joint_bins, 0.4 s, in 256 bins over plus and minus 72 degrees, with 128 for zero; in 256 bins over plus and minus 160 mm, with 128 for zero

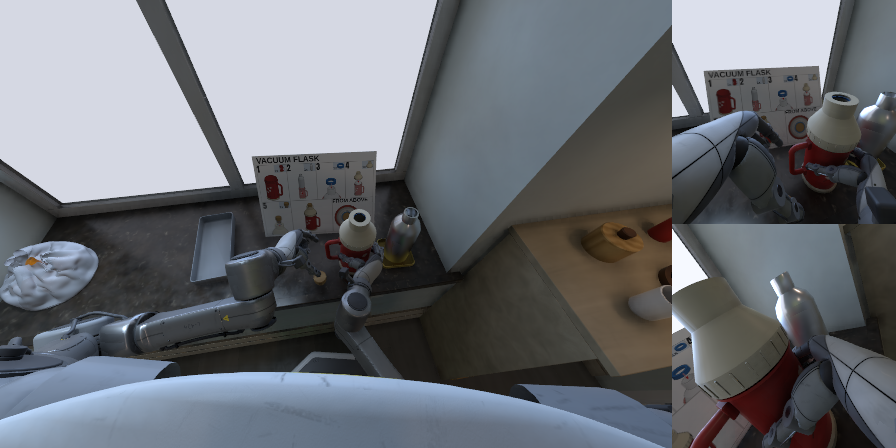R joints -11 0 -41 90 -76 -52 157, 515 -44 99, 81 39 -44, 43 -90 -1, 94, tips 9 -7 134, 25 104 137, 7 103 136, -11 102 131. L joints 12 43 -63 136 -10 -70 104, 436 75 191, 12 -55 -83, -98 -20 -1, 60, tips 10 1 134, 16 -102 136, 7 -47 80, -11 -43 71. Torso joints 657. Base. Head 3 54. Camera 125 5 771, 59 3 -81, 5 -100 0

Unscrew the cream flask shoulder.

128 128 128 128 128 128 128 196 128 127 128 128 128 128 128 128 128 128 129 128 155 145 124 137 167 148 99 145 128 128 128 128 128 128 128 128 128 128 128 128 128 128 128 128 128 128
